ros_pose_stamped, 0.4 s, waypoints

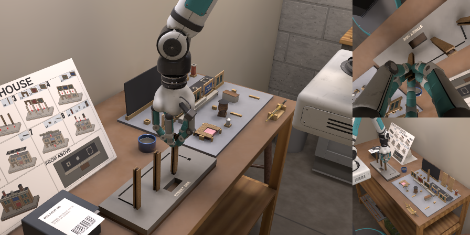R 442 208 132, -4 -1 -100, 100 0 -4, 7, tips 0 -13 147, 11 -3 146, 6 9 146, -6 9 145, -12 -3 147. Base. Camera -16 952 690, 45 -74 -49, -84 -54 4
pose: {position: {x: 0.4422, y: 0.2075, z: 0.1321}, orientation: {x: -0.706, y: -0.708, z: 0.019, w: 0.010}}
gripper: {position: 0.0074}
thumb: {thumb_x: 0.0000, thumb_y: -0.0132, thumb_z: 0.1468}
index: {index_x: 0.0115, index_y: -0.0031, index_z: 0.1465}
middle: {middle_x: 0.0065, middle_y: 0.0088, middle_z: 0.1455}
ring: {ring_x: -0.0063, ring_y: 0.0089, ring_z: 0.1451}
little: {little_x: -0.0118, little_y: -0.0033, little_z: 0.1467}
base: {forward: 0.0000, left: 0.0000, turn_left: 0.000}

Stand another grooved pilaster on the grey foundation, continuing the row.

pose: {position: {x: 0.4426, y: 0.2070, z: 0.1264}, orientation: {x: -0.707, y: -0.707, z: 0.015, w: 0.008}}
gripper: {position: 0.0000}
thumb: {thumb_x: 0.0000, thumb_y: 0.0077, thumb_z: 0.1329}
index: {index_x: -0.0145, index_y: -0.0030, index_z: 0.1294}
middle: {middle_x: -0.0005, middle_y: -0.0052, middle_z: 0.1365}
ring: {ring_x: -0.0003, ring_y: -0.0021, ring_z: 0.1380}
little: {little_x: 0.0152, little_y: -0.0051, little_z: 0.1287}
base: {forward: -0.0002, left: 0.0004, turn_left: 0.000}
